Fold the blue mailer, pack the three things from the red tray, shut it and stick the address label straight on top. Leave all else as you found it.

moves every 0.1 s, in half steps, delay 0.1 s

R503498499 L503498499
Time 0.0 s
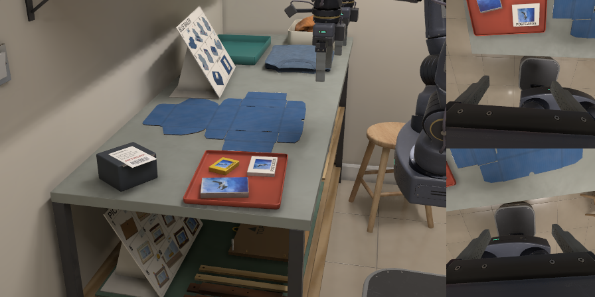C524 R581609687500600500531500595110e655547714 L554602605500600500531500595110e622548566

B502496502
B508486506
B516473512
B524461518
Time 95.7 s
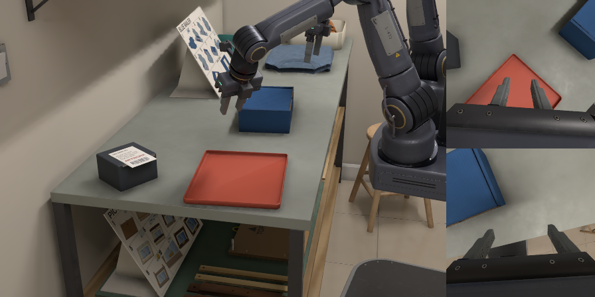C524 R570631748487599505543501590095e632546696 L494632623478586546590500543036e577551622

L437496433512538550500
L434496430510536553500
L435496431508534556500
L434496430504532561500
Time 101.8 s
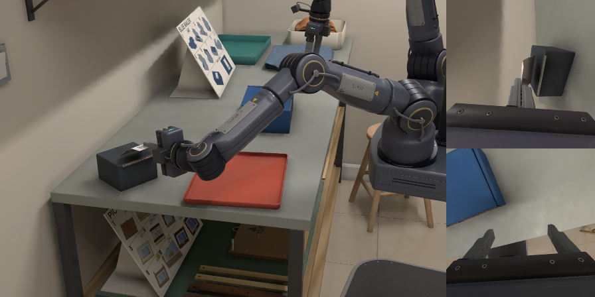C524 R570631748487599506543501590095e632546696 L444640593435514574509599489000e539595586

L577476582498492496500
L575488592496492495500
L573494599498490496500
L571496597497490498500
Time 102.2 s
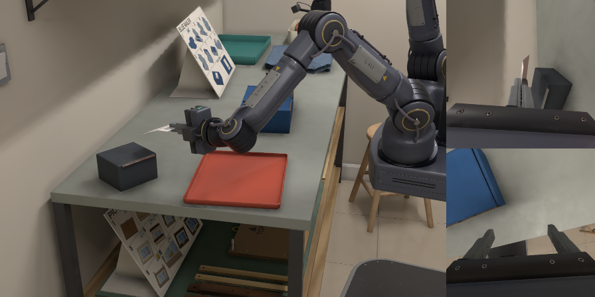C524 R570631748487599506543501590095e632546696 L460635610430517569512599488000e551573594

L573496599497490498500
L571494597496490495500
L571494597496490495500
L574494597498490496500e549462524
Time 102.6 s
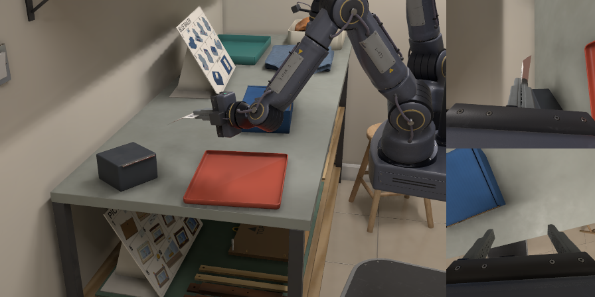C524 R570631748487599506543501590095e632546696 L475634630425520563516598487000e563560599

L573496596498490496500e545468526
L571494595498490496500
L573494596498490496500
L570494592498490496500
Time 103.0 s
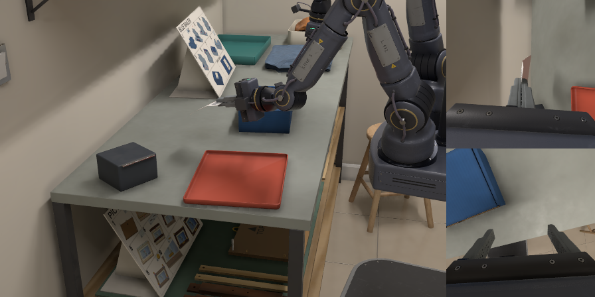C524 R570631748487599506543501590095e632546696 L490633650421523556520597487000e574553604

L573494596497490498500
L569494594497490498500
L569496594498490496500
L571494595498488496500
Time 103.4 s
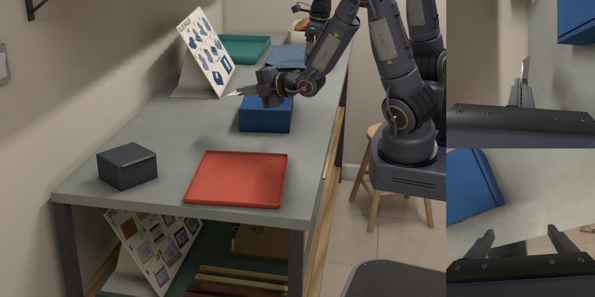C524 R570631748487599506543501590095e632546696 L505632671418527550523596486000e580549612

L569494591498488496500
L572494593498488496500
L570494592499488497500
L567496587499490497500
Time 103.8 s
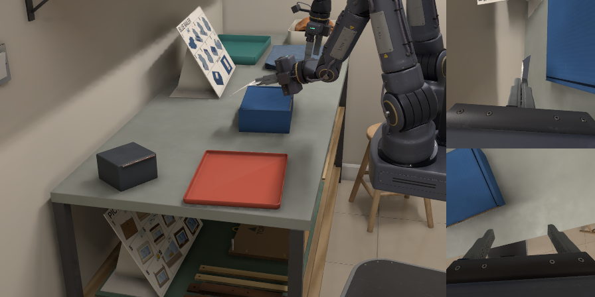C524 R570631748487599506543501590095e632546696 L520632691415530543526595486000e589547628

L545498555
L518498517
L499498497500498500500
hold
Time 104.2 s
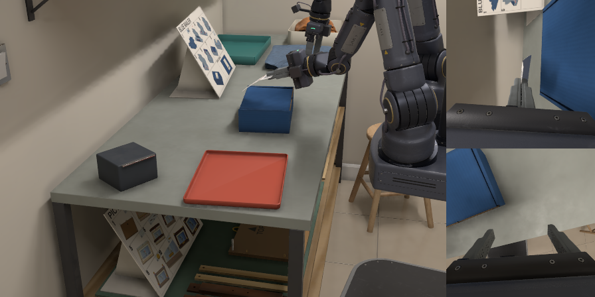C524 R570631749487599505543501590095e632546696 L528631700413531540528595487000e596548637

hold
hold
hold
L501500496
L499500494
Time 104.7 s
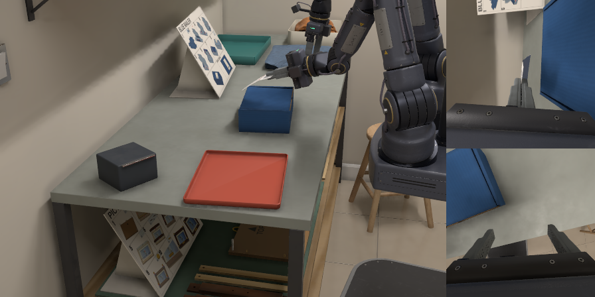C524 R570631749487599505543501590095e632546696 L528631700413531539528595487000e596548637

hold
hold
hold
B500497502
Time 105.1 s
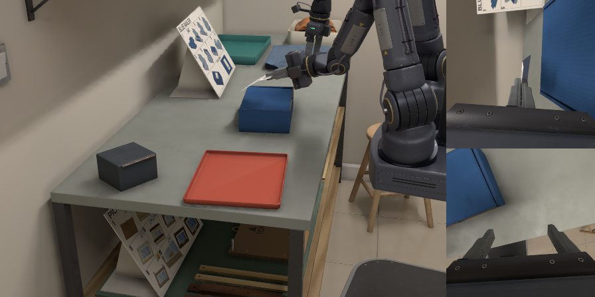C524 R570631749487599505543501590095e632546696 L527632700413531539528595487000e596548637

B500487509
L502498501 B500473518
B500459527
B500448534
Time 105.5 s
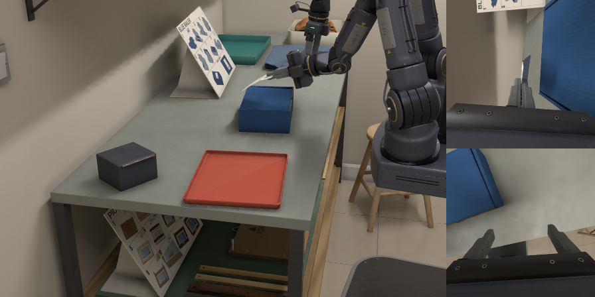C524 R569631752487599505540500592095e633546700 L528631702412531536528595488000e598548641

B501441539
B501439542
B501440541
B501443538
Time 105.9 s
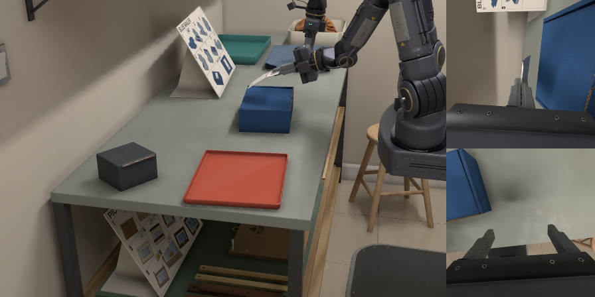C524 R568631766486599503529501596095e638546720 L534631711408531525530595491000e610548657

B501449534
B501461527
B500474518
B500487509
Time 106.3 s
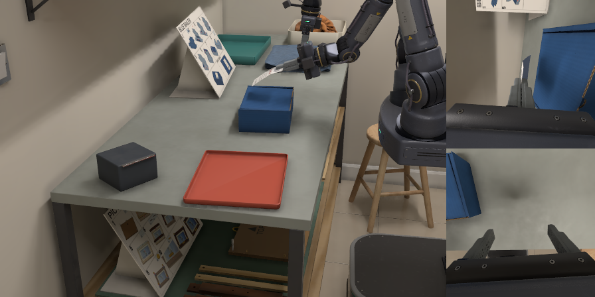C524 R566631776486599502520501598095e639546739 L537631719406531517530595494000e618548673

hold
hold
hold
hold
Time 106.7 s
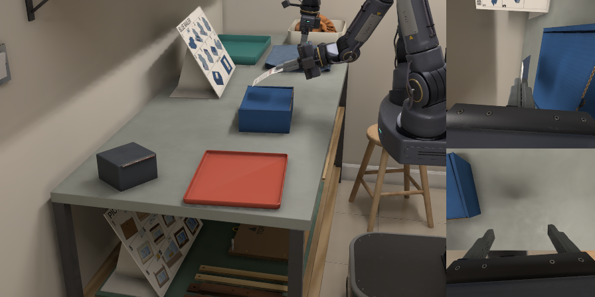C524 R566631776486599502519501598095e640546741 L537631718406531516530595495000e619548675

hold
hold
hold
R468502466502474497460 L498518499
R433506432503446492460 L496538499
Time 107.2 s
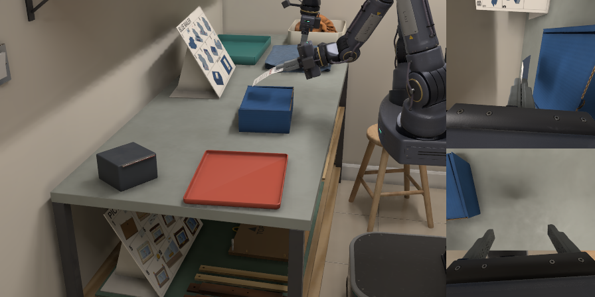C524 R566631777486599502519501598095e640546742 L537631719406531516530595495000e619548676

R414512417504434491460 L494548498
R416510418503436492500e427534479 L497544498
R418508415503436492500e427540476 L503536499
R420508416503436492500e426546481 L504526498
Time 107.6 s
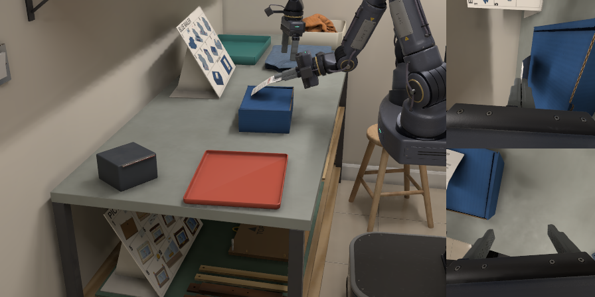C524 R549633761492600500477498597095e626552739 L536640719406531516530595495000e614552683

R420510419502436494500e424554484 L507522497
R422512420502440494460 L508522498
R431520414503450495460 L510522500
R441532406502462497460 L508522498
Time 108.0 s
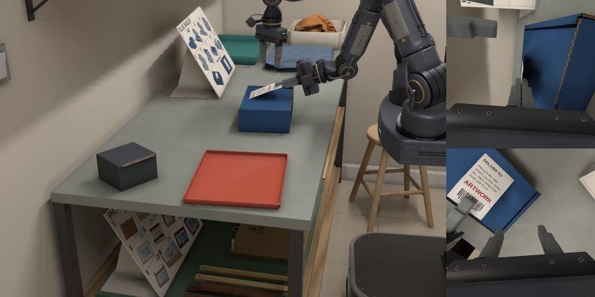C524 R532636744498600500435499576055e610563735 L536646719406531516530595495000e611555687

R457542403500482500460 L508522498
R470546409499494502460 L508520498
R483542440499500502463 L506512499
R496534478
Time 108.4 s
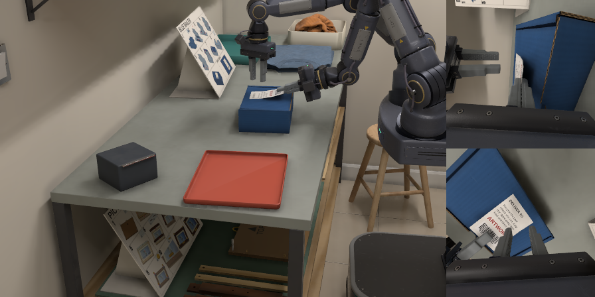C524 R521644724500600500423500563022e599576728 L538651718406531516530595495000e609558691

R501528498
R503526502e496508492
R502528501500500500500e494512491
R502526501
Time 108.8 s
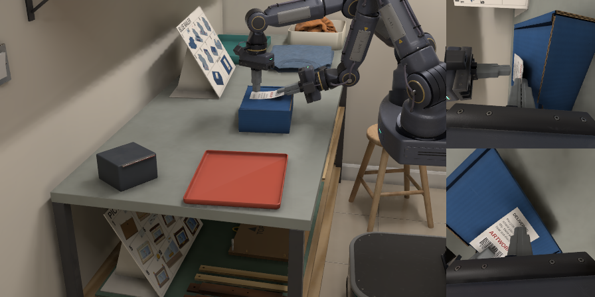C524 R520651721500600500423500564000e598579726 L538652718406531516530595495000e608559692

R502516501
hold
hold
hold
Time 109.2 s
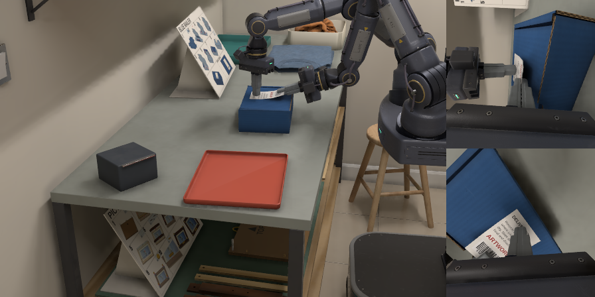C524 R520654721500600500423500564000e597580726 L538652718406531516530595495000e608559692

hold
L503498502
hold
hold
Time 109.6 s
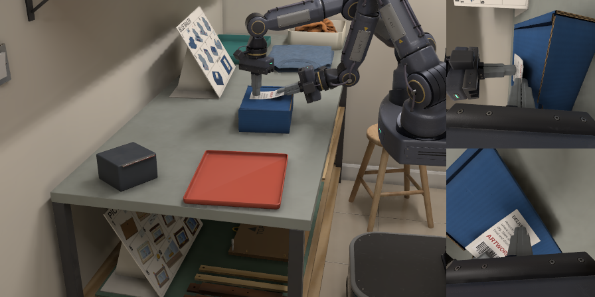C524 R520654721500600500423500564000e597580726 L538652718406531516530595495000e608559692

L503498502500500500510
hold
hold
hold
L513498499
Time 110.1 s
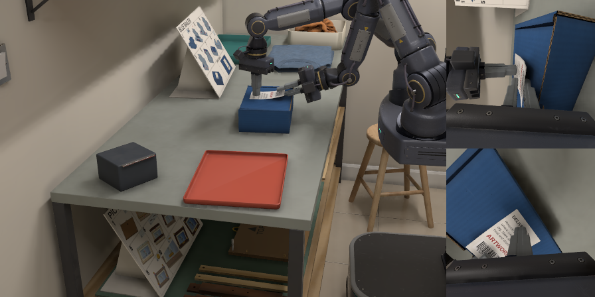C524 R520654721500600500423500564000e597580726 L538651718406530516530595495010e608559692

L531494497
L541488494
L543484491
L534474472
